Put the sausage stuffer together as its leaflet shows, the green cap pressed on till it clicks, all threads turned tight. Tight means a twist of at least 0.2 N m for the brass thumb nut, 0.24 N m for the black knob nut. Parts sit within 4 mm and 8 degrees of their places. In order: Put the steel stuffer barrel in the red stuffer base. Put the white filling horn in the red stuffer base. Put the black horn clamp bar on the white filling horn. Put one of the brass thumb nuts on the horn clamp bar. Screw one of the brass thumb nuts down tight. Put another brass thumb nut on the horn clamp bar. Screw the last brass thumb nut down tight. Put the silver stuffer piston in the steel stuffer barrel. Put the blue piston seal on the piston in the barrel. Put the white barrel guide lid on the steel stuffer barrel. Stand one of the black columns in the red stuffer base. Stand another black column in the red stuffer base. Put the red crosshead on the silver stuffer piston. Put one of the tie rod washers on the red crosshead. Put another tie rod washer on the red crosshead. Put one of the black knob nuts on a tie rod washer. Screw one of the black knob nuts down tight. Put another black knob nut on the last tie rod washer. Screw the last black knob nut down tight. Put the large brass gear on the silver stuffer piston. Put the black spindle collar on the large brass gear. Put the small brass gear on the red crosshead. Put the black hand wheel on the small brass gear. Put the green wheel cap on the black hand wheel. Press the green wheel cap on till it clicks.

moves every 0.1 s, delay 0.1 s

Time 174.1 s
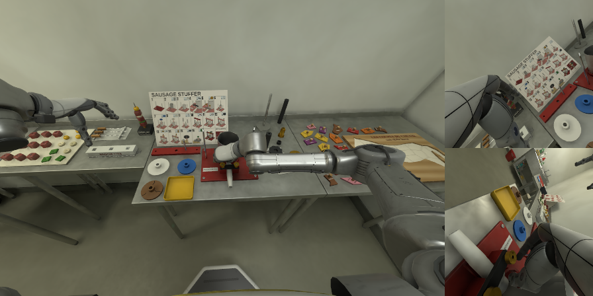C546 R498640364498589546400500495014t515528634i516571635m507547580r489544571e607587317 L399580351504598517480517404103t509510633i525388635m506387635r489387631e348526240 E497546

R496499485
R501499482
R502499480t501507499
R500499480t502510499
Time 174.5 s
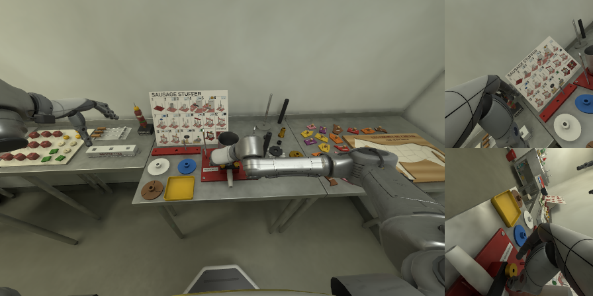C546 R498640358498588547400500495024t513520635i516573635m507547580r489544571e608589315 L399580351504598517480517404103t509510633i525388635m506387635r489387631e348526240 E497546

R505499484t502512498
R518499492t502512498
R526500501
R518500509t500499500
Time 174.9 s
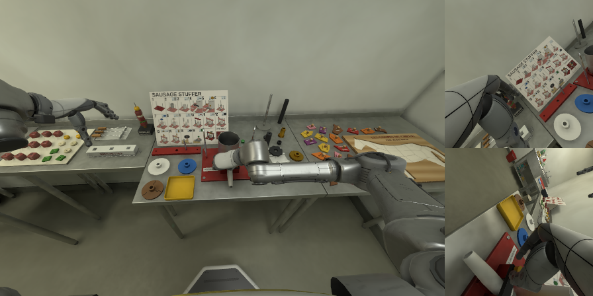C546 R504640355498588547400500495011t516532633i516573635m507547580r489544571e614588312 L399580351504598517480517404103t509510633i525388635m506387635r489387631e349526241 E497546

R506499513t499496501
R501499516
R501500518
R502500519i499492499
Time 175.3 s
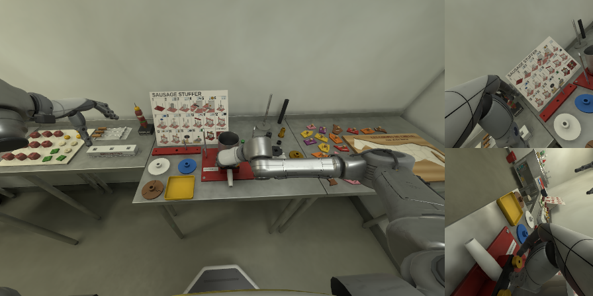C546 R505640361498588547400500494019t515529634i516580636m507547580r489544571e614586314 L399580351504598517480518404103t509510633i525388635m506387635r489387631e349526241 E497546

R497500514i500490499
R483499505i500492499
R476498497i500499500
R483498489i500502500
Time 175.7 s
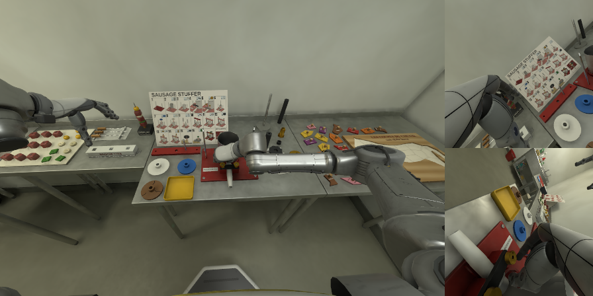C546 R498640364498589546400500495014t515528634i516571635m507547580r489544571e607587317 L399580351504598517480517404103t509510633i525388635m506387635r489387631e348526240 E497546

R496499485
R501499482
R502499480t501507499e503504496
R500499480t502510499e504504496
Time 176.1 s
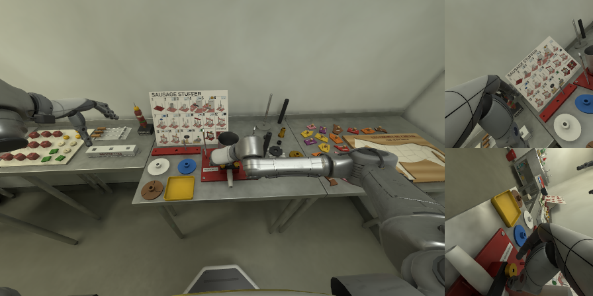C546 R498640357498588547400500495023t514520635i516573635m507547580r489544571e608589316 L399580351504598517480517404103t509510633i525388635m506387635r489387631e348526240 E497546

R505499484t502512498
R518500492t502512498
R526500501
R518500508t500499500
